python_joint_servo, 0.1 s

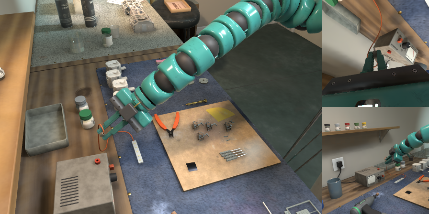R joints -6 38 -35 -6 -15 -10 -2, 604 477 122, 55 60 -58, -78 12 -61, 11. Torso joints 646. Camera 251 844 620, 35 -68 -64, -89 -45 0
arm.servo_j([-0.111, 0.661, -0.613, -0.098, -0.260, -0.175, -0.033])
arm.gripper.move(0.011)
torso.move(0.646)

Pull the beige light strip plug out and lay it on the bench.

arm.servo_j([-0.079, 0.663, -0.629, -0.098, -0.263, -0.181, -0.309])
arm.gripper.move(0.007)
